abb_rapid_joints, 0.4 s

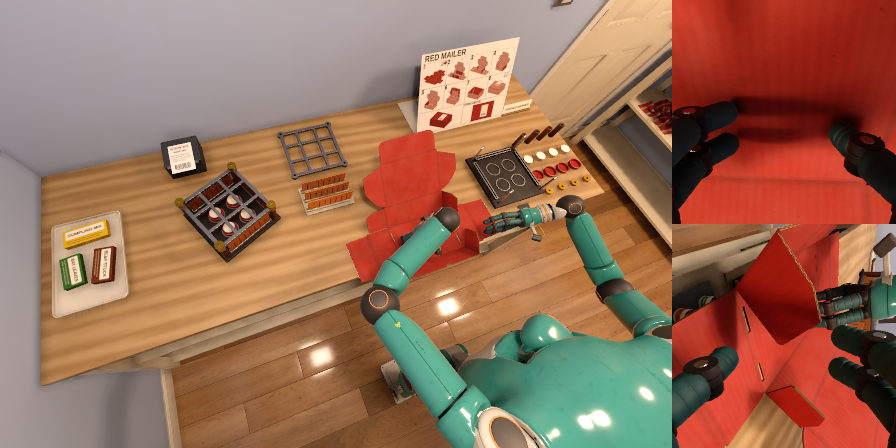R joints 24 40 -1 100 96 -80 -59, 449 -184 87, 17 86 -48, 8 47 88, 59, tips 0 -39 146, 12 38 147, -12 37 146. L joints 74 30 -62 85 62 -87 -26, 516 39 21, 18 -4 -98, 4 100 -3, 59, tips 0 39 145, 12 -38 147, -12 -38 147. Torso joints 482. Base. Camera 275 500 974, 35 -21 -91, -34 -94 8
T_ROB_R: MoveAbsJ [24.1,40.1,-0.7,100.1,96.2,-79.9,-58.7], vmax, fine, tool0;
T_ROB_R: g_MoveTo 59.2;
T_ROB_R: Set_thumb [0.0,-38.7,145.5];
T_ROB_R: Set_index [11.5,38.1,146.5];
T_ROB_R: Set_middle [-11.5,37.3,146.4];
T_ROB_L: MoveAbsJ [73.7,30.3,-62.0,85.2,62.2,-86.7,-26.5], vmax, fine, tool0;
T_ROB_L: g_MoveTo 59.2;
T_ROB_L: Set_thumb [0.0,38.6,145.3];
T_ROB_L: Set_index [11.5,-37.7,146.7];
T_ROB_L: Set_middle [-11.5,-37.7,146.7];
Set_torso [482.3];
Set_base [0.0,0.0,0.0];

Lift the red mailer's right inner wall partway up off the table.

T_ROB_R: MoveAbsJ [2.1,36.6,10.9,109.9,90.8,-65.2,-57.3], vmax, fine, tool0;
T_ROB_R: g_MoveTo 59.6;
T_ROB_R: Set_thumb [0.0,-39.1,145.5];
T_ROB_R: Set_index [11.5,38.4,146.6];
T_ROB_R: Set_middle [-11.5,37.6,146.4];
T_ROB_L: MoveAbsJ [73.8,29.7,-63.2,84.5,60.8,-86.9,-25.9], vmax, fine, tool0;
T_ROB_L: g_MoveTo 60.2;
T_ROB_L: Set_thumb [0.0,38.3,145.3];
T_ROB_L: Set_index [11.5,-40.1,149.4];
T_ROB_L: Set_middle [-11.5,-38.2,146.9];
Set_torso [481.0];
Set_base [0.0,0.1,0.0];
